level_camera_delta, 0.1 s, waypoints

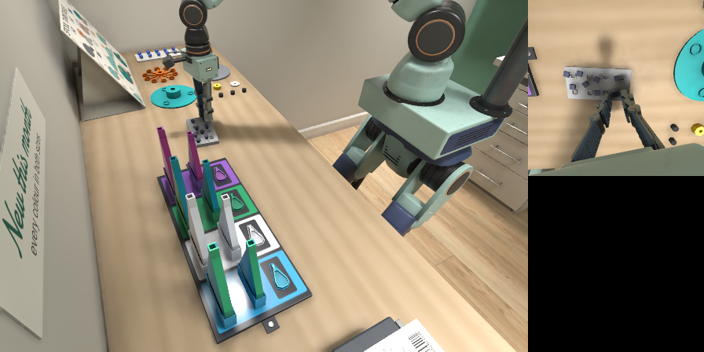R -163 500 810, 0 100 -1, -61 0 79, 23. Base. Camera 543, 2 68 73, 100 -3 0

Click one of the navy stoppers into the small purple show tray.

R500504500500500500500 B500500500
